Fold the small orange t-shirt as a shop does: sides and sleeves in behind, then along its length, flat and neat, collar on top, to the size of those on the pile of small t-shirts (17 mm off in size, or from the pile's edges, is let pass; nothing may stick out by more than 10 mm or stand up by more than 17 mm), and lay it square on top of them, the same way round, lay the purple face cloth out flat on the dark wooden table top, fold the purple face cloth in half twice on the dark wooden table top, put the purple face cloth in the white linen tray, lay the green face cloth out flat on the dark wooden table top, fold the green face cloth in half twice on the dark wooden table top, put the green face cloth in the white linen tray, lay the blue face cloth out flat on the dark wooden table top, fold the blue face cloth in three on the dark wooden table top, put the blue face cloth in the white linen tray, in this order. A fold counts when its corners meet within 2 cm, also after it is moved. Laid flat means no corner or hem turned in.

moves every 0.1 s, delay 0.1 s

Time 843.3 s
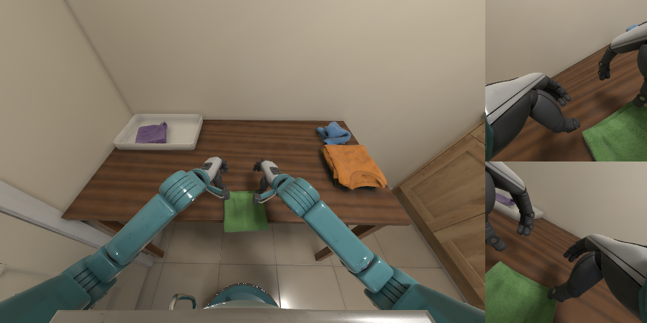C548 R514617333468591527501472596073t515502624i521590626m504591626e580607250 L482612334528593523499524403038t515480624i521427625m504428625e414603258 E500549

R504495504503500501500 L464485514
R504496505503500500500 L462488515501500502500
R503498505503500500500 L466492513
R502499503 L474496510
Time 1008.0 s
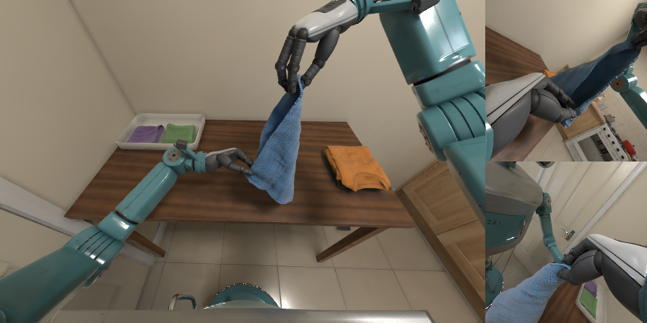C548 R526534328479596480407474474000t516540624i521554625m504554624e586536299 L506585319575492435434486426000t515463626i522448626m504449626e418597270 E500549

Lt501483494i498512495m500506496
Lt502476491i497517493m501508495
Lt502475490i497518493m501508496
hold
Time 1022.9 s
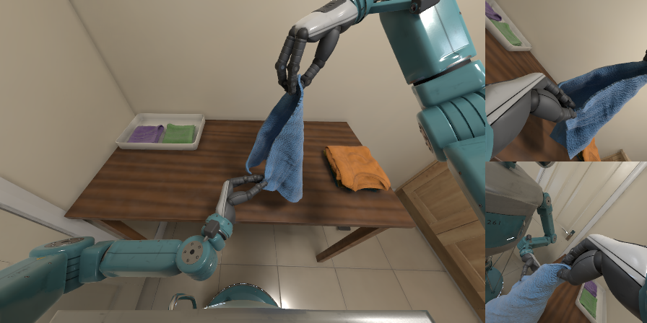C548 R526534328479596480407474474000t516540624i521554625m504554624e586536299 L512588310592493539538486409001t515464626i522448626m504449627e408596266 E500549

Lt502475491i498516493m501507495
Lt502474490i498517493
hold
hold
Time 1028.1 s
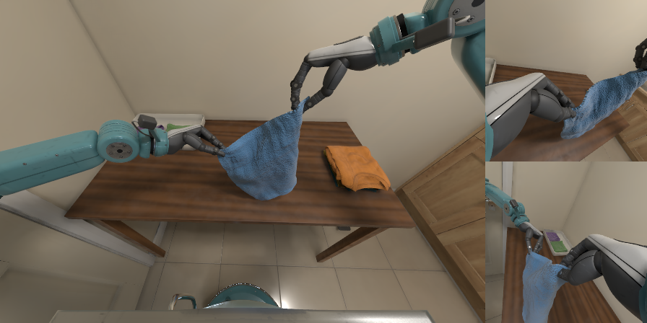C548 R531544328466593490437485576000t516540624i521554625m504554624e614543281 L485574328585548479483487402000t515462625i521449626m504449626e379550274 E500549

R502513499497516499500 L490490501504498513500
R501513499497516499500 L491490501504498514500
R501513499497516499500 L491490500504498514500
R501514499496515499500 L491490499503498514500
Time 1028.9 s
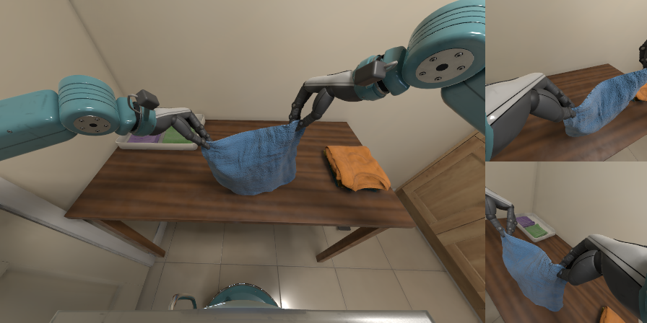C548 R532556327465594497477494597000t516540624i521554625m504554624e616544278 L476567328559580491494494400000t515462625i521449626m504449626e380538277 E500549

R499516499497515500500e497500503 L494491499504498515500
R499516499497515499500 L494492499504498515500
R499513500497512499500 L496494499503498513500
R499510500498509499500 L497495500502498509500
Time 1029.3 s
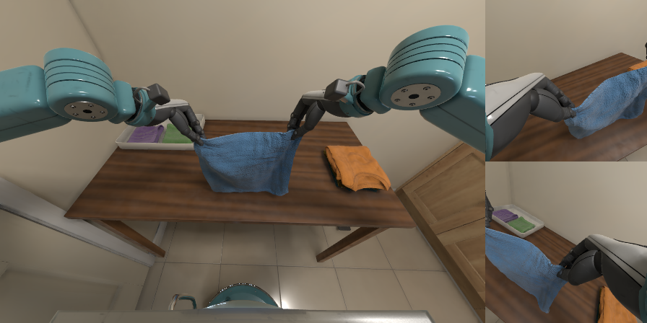C548 R531562327465594500497499600000t516540624i521554625m504554624e614544280 L473565328541591498498498400000t515462625i521449626m504449626e384533281 E500549

R499506500499505500500 L498497500501499505500
hold
R500500500
hold
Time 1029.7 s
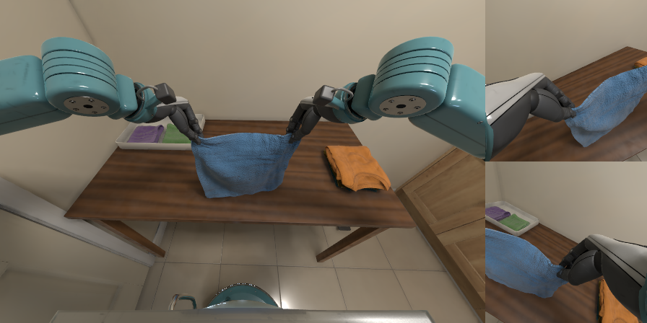C548 R531564327465594501502500600000t516540624i521554625m504554624e613545281 L473564328537593499499499400000t515462625i521449626m504449626e385532282 E500549

hold
hold
hold
hold
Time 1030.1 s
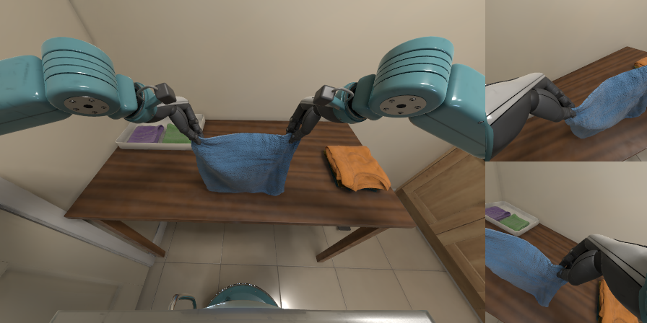C548 R531564327465594501502499600000t516540624i521554625m504554624e613545281 L473564328537593499498499400000t515462625i521449626m504449626e385532282 E500549

hold
hold
hold
hold
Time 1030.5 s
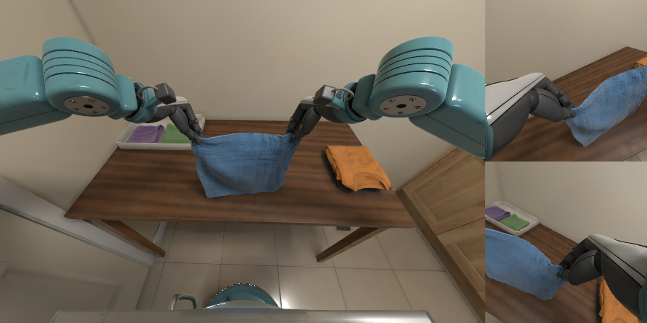C548 R531564327465594501502499600000t516540624i521554625m504554624e613545281 L473564328537593499498499400000t515462625i521449626m504449626e385532282 E500549

hold
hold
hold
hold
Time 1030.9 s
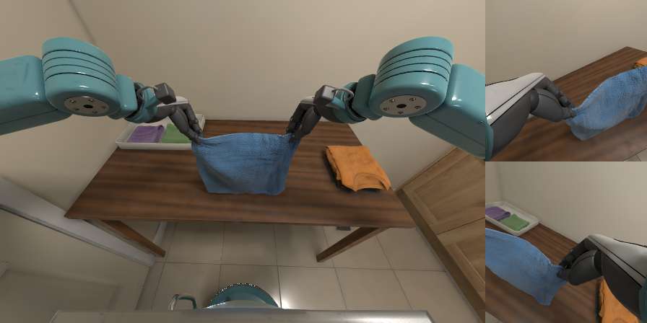C548 R531564327465594501502499600000t516540624i521554625m504554624e613545281 L473564328537593499498499400000t515462625i521449626m504449626e385532282 E500549

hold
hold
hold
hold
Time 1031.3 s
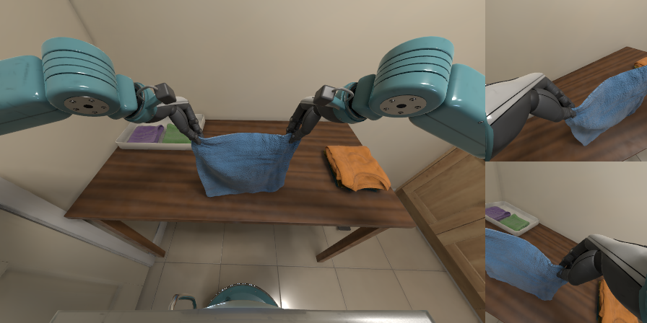C548 R531564327465594501502499600000t516540624i521554625m504554624e613545281 L473564328537593499498499400000t515462625i521449626m504449626e385532282 E500549

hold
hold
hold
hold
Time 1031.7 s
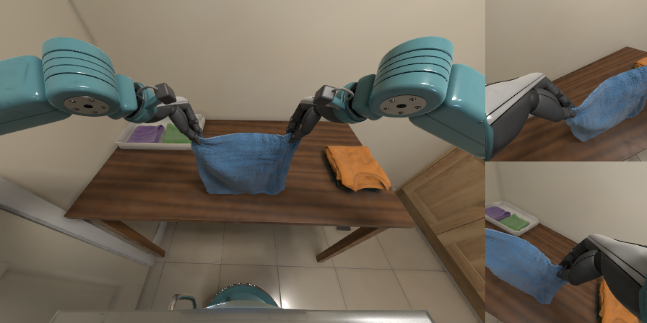C548 R531564327465594501502499600000t516540624i521554625m504554624e613545281 L473564328537593499498499400000t515462625i521449626m504449626e385532282 E500549

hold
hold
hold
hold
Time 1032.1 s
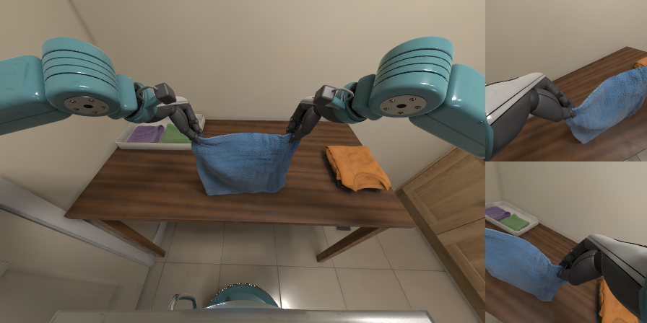C548 R531564327465594501502499600000t516540624i521554625m504554624e613545281 L473564328537593499498499400000t515462625i521449626m504449626e385532282 E500549

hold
R500502506499500500500 L500502507
R501505513 L500505514
R501509521498500500500 L500509521499500501500
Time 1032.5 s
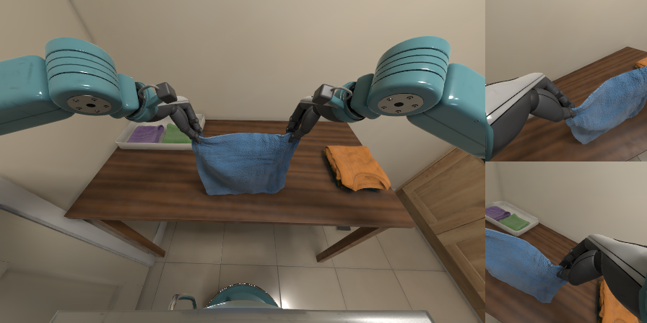C548 R531565330465594500502500600000t516540624i521554625m504554624e613545281 L473565331538593499498499400000t515462625i521449626m504449626e385532283 E500549

R501512526497500501500 L500512526498500501500
R501515528497500501500 L501515527497500501500
R501517527497500500500 L500517527497500501500e509505509
R500519525497500500500 L500519525497500500500e510505509
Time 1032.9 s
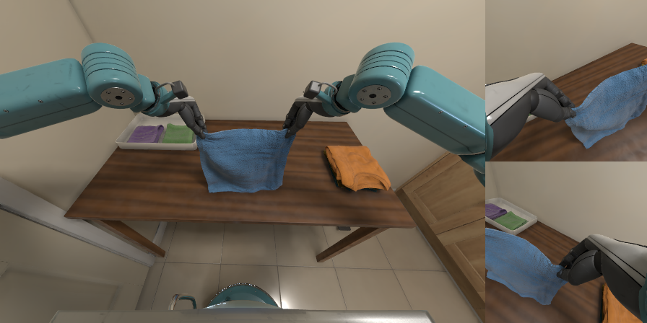C548 R532571340465594496501505600000t516540624i521554625m504554624e610548284 L473571341536593495498495400000t515462625i521449626m504449626e389535287 E500549

R500521523497501500500 L500521524497500500500
R500523522497501500500 L500523523497500500500
R501523522497500500500 L500523522497500500500
R500524521497500500500 L500524520497500500500
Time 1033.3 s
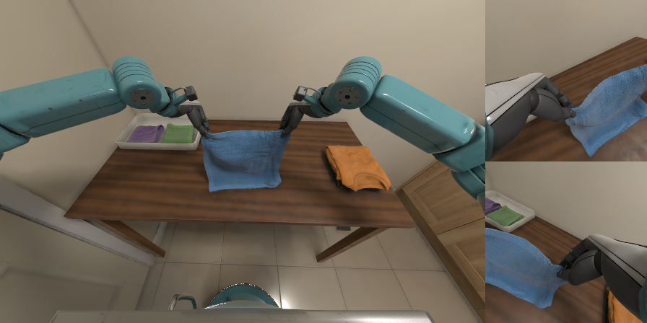C548 R532580350465593491502510599000t516540624i521554625m504554624e605552287 L473580351536593490498490401000t515462625i521449626m504449626e394538290 E500549

R500525519497500500500 L500525519497500500500
R500526518497500500500 L500526518498500500500
R501526516e491506504 L500526516498500500500
R500521513498501500500 L500521513498500500500
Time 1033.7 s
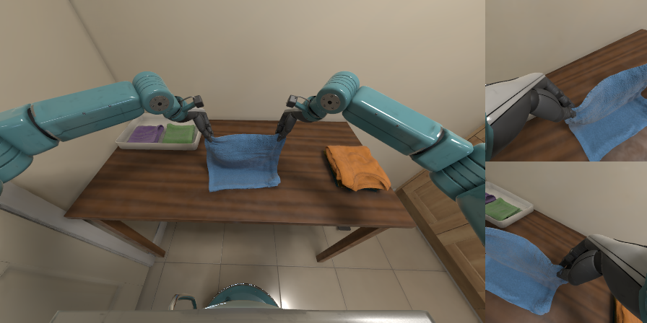C548 R532591357465593487501515599000t516540624i521554625m504554624e601555289 L473591358536592486498486401000t515462625i521449626m504449626e399543293 E500549

R500515509 L500515509
R500509504 L500509504
hold
R500500500
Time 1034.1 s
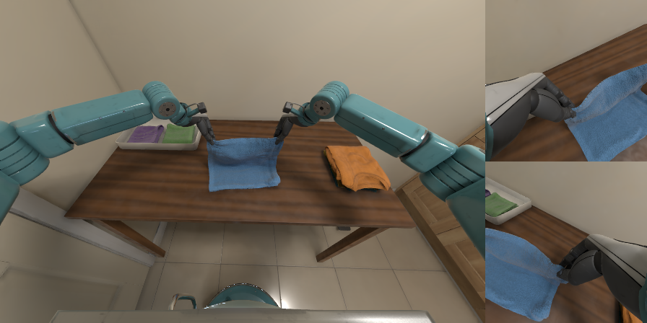C548 R532595360464592486502516599000t516540624i521554625m504554624e599557289 L473595361536592485498485401000t515462625i521449626m504449626e401545294 E500549

hold
hold
hold
hold
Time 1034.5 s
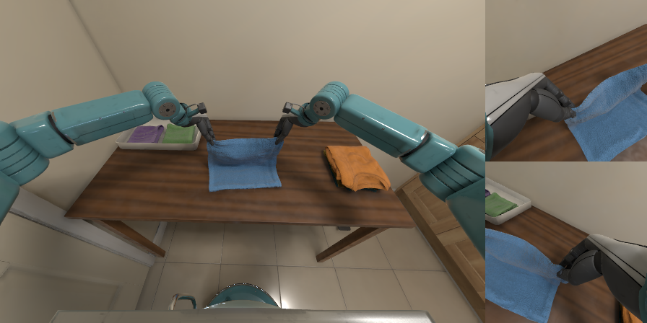C548 R532595360464592486502516599000t516540624i521554625m504554624e599557289 L473595361536592485498485401000t515462625i521449626m504449626e401545294 E500549

hold
hold
hold
B501500500
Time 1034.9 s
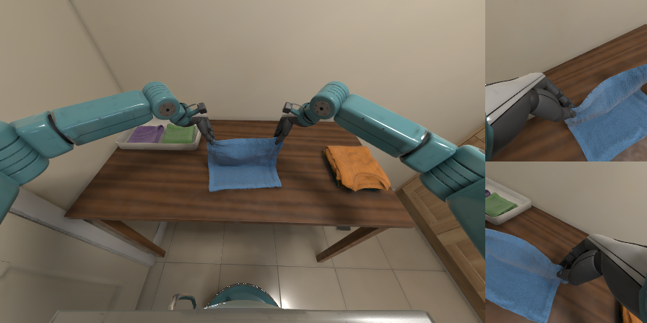C548 R532595360464592486502516599000t516540624i521554625m504554624e599557289 L473595361536592485498485401000t515462625i521449626m504449626e401545294 E500549

B510500500
B525500499
L500502503499500500500 B540500499
B549499499
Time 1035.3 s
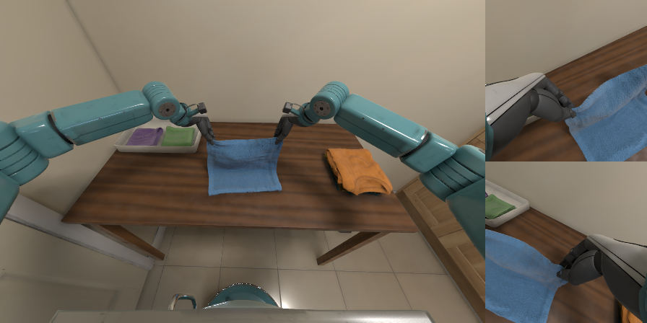C548 R532595360464592486502515599000t516540624i521554625m504554624e599557290 L473595361536592485498485401000t515462625i521449626m504449626e401546295 E500549

B550499499
B542500499
B528500499
B512500500
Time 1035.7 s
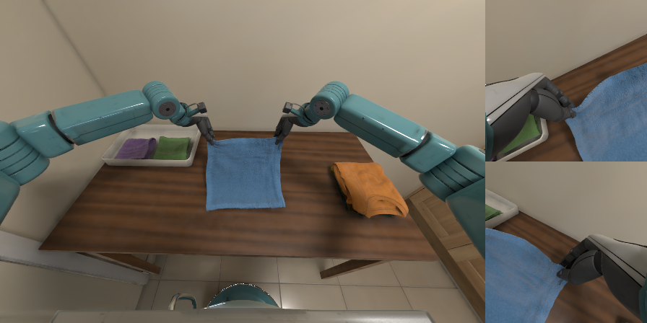C548 R532595359465592486502516599000t516540624i521554625m504554624e599557289 L473595361536592484498484401000t515462625i521449626m504449626e401545293 E500549

hold
hold
hold
hold
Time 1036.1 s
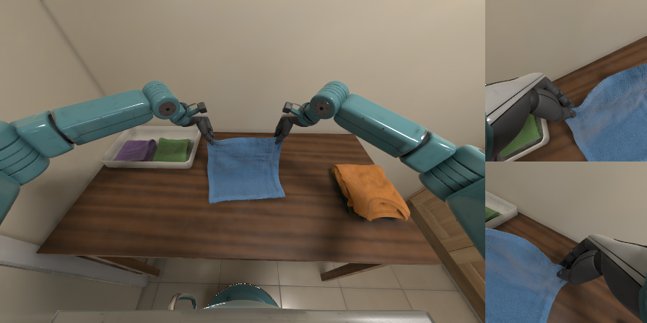C548 R532595360464592486502516599000t516540624i521554625m504554624e599557290 L473595361536592485498485401000t515462625i521449626m504449626e401545295 E500549

hold
hold
hold
hold
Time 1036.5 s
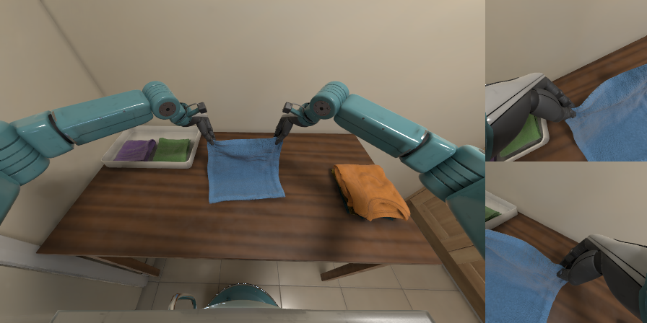C548 R532595360464592486502516599000t516540624i521554625m504554624e599557290 L473595361536592485498485401000t515462625i521449626m504449626e401545294 E500549

hold
hold
hold
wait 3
B505500500
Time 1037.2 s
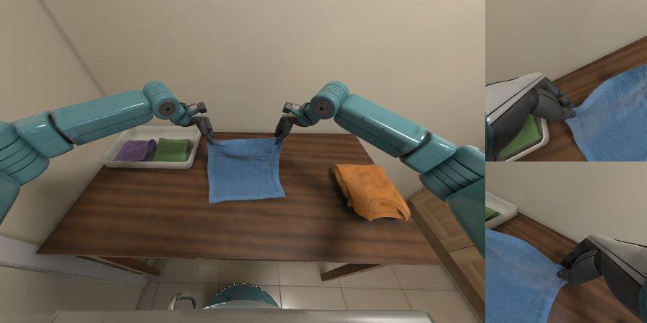C548 R532595360464592486502516599000t516540624i521554625m504554624e599557289 L473595361536592485498485401000t515462625i521449626m504449626e401545294 E500549

B517500499
B530500499
B535500499
B529500499
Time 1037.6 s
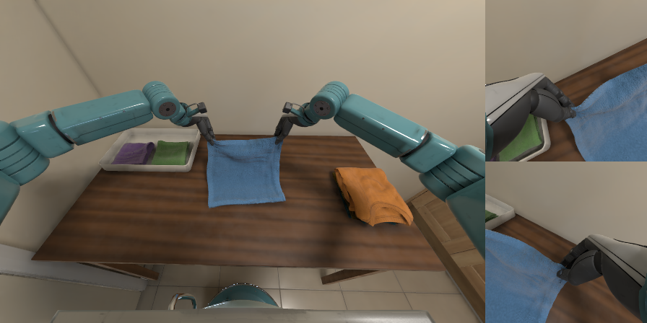C548 R532595360464592486502516599000t516540624i521554625m504554624e599557291 L473595361536592485498485401000t515462625i521449626m504449626e401545296 E500549

B514500499
hold
hold
hold
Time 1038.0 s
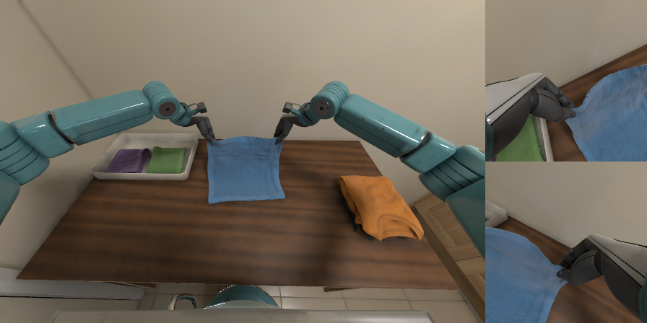C548 R532595360464592486502516599000t516540624i521554625m504554624e599557289 L473595361536592485498484401000t515462625i521449626m504449626e401545294 E500549

hold
hold
hold
hold
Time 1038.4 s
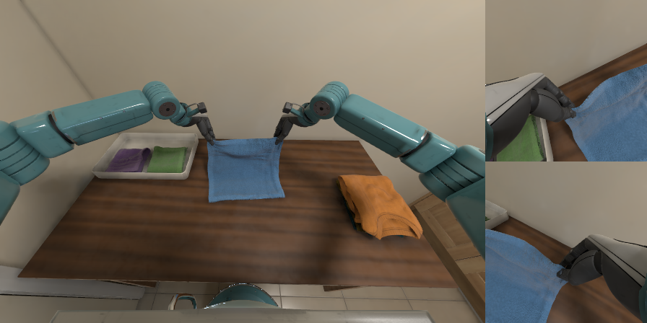C548 R532595360464592486502516599000t516540624i521554625m504554624e599557290 L473595361536592485498485401000t515462625i521449626m504449626e401545294 E500549

hold
hold
hold
hold
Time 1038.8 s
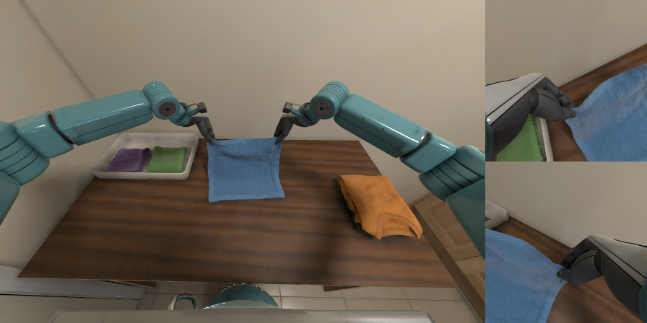C548 R532595360464592486502516599000t516540624i521554625m504554624e599557290 L473595361536592485498485401000t515462625i521449626m504449626e401545294 E500549

R500505501 L500505502
R500510503499500500500 L500510504499500500500
R501516505498500500500 L500516507498500500500
R501520507498499500500 L500520510497499500500
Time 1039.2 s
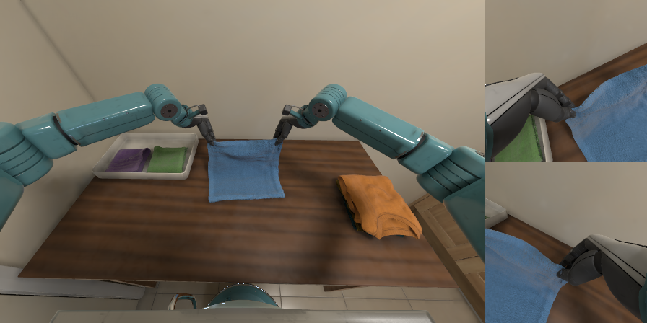C548 R532599361464592485502517599000t516540624i521554625m504554624e598558290 L473599362536592483498483401000t515462625i521449626m504449626e402547295 E500549

R501522508498499500500 L499522511
R501523509497500501500 L499522511498500500500
R500522509497500501500 L499522511497500501500
R500522509498500500500 L500522512
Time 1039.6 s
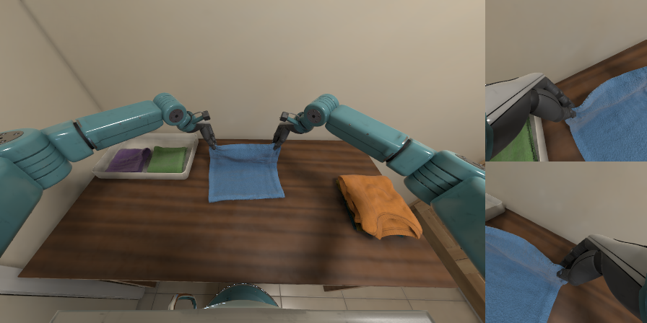C548 R533608364464591481501521598000t516540624i521554625m504554624e594562291 L473608367536591480498479402000t515462625i521449626m504449626e408552297 E500549

R500521510498500500500 L500522512498499500500
R501521511498500500500 L500521512498499500500
R500521512 L500521512
R500522513499500500500 L500521513499500500500
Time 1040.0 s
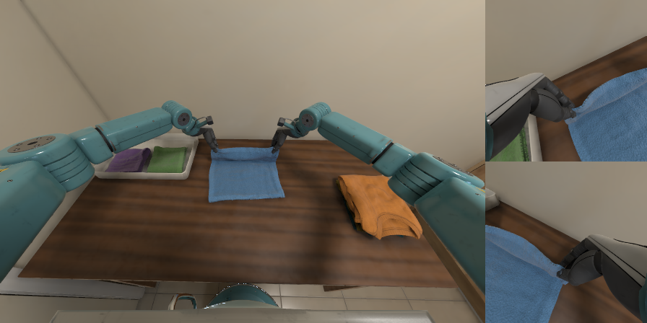C548 R533617369464591478501524597000t516540624i521554625m504554624e588564293 L473617372536591478499476403000t515462625i521449626m504449626e415556299 E500549

R500521513499500500500 L500520513498500500500
R500520514498500500500 L500520513
R500520514 L500520513
R500518513 L500520513
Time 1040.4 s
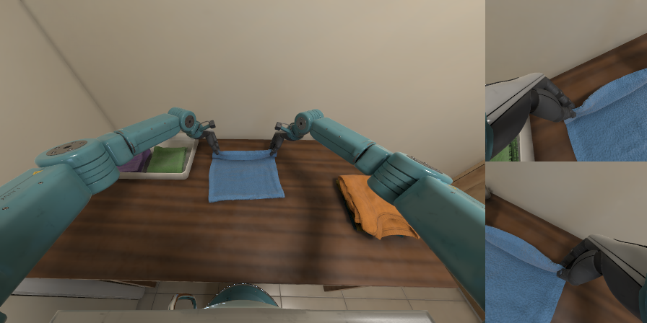C548 R533626374463590476500526596000t516540624i521554625m504554624e578566296 L473625377536590476499474403000t515462625i521449626m504449626e426560300 E500549

R500515510 L500517511
R500511507 L500512508
R500506504 L500507504
hold
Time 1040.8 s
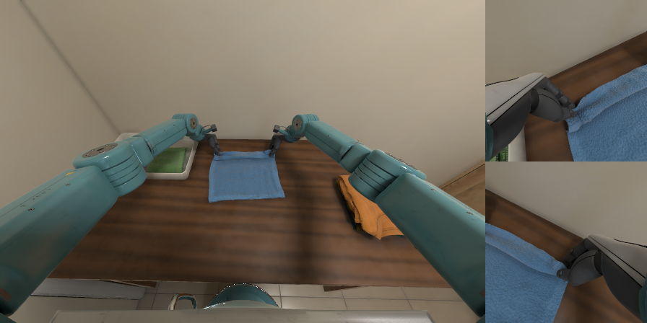C548 R533630377463590476501526597000t516540624i521554625m504554624e571566297 L473631380536590476499475403000t515462625i521449626m504449626e437562301 E500549

hold
hold
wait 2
L499499500
L499499499499500500500
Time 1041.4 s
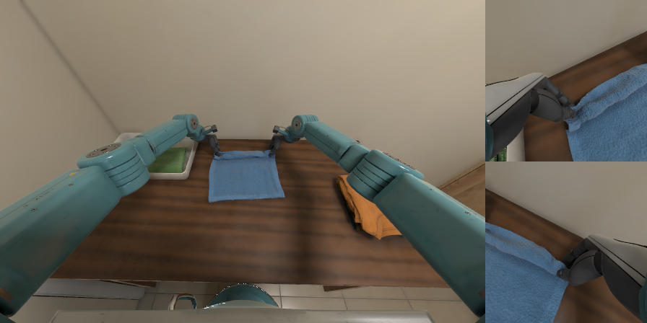C548 R533630377464590476501526597000t516540624i521554625m504554624e571566297 L473631380536590476499475403000t515462625i521449626m504449626e437562301 E500549

hold
hold
hold
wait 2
R500499503503500499500 L500500503503500500500
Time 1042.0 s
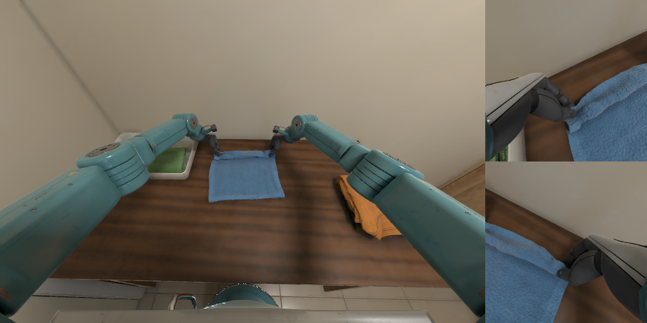C548 R533630377464590476501526597000t516540624i521554625m504554624e571566297 L473631380536590475499474403000t515462625i521449626m504449626e437562301 E500549

R500499505506500499500 L500500505506500500500
R500499507508500500500 L499500507508500500500
R500500507509500500500 L500499507509500500500t503476490
R500500506510500500500t501512495i500492496m500498499 L500499506510500500500t502482493i499511495m500504497
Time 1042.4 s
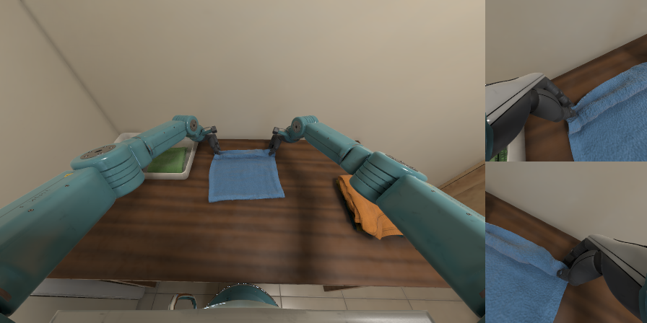C548 R533630380464592484501517598000t516540624i521554625m504554624e574568296 L473631383536592483499483402000t515462625i521449626m504449626e432563300 E500549

R500500504509500500500t500503499i500499499m500502501 L500500504510500500500t501490497i500504498m500501499e483501497
R499501502507500500500t499493500i500507500m500507501 L500501502508500500500t501502499i501492500m500493500e486500498
R500501500506500500500t499494501i500504500m500505501e511502496 L500501500506500500500t501497499i501496500m500497500
R500502499505500500500t499488501i500510501m500509501 L500502499505500500500t501502499i501489500m500492500
